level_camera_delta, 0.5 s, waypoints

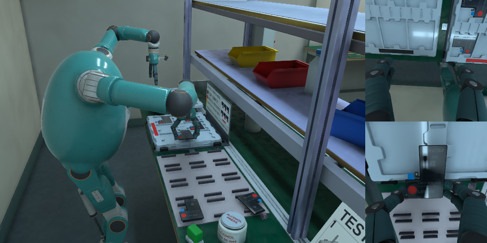R 24 641 1284, 2 100 1, 97 -2 25, 71, tips 0 -46 145, 12 42 147, -12 41 146. L -155 497 1720, 0 100 1, 23 1 -97, 126, tips 0 76 146, 12 -74 147, -12 -74 147. Base. Camera 709, 1 40 91, 100 -1 0

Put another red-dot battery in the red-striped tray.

R426502617500502500485t500510499i500493499m500493499 L500501500500500500500t500500500i500500500m500501500 B500500500
